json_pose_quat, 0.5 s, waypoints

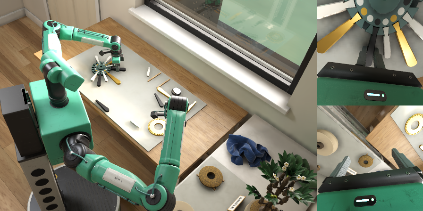R 477 -281 1111, 1 0 -100, 22 98 1, 110. L 477 528 801, 4 -2 -100, 37 93 0, 18. Base. Camera 12 -1039 2317, 29 59 -75, 92 -38 6
{"right": {"position": [0.477, -0.281, 1.111], "rotation": [0.004, 0.112, 0.994, 0.003], "gripper": 0.110}, "left": {"position": [0.477, 0.528, 0.801], "rotation": [0.021, 0.189, 0.982, -0.004], "gripper": 0.018}, "base": [0.000, 0.000, 0.000]}

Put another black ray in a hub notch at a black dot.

{"right": {"position": [0.478, -0.280, 1.111]}, "left": {"position": [0.477, 0.528, 0.806], "rotation": [0.020, 0.189, 0.982, -0.004], "gripper": 0.033}}
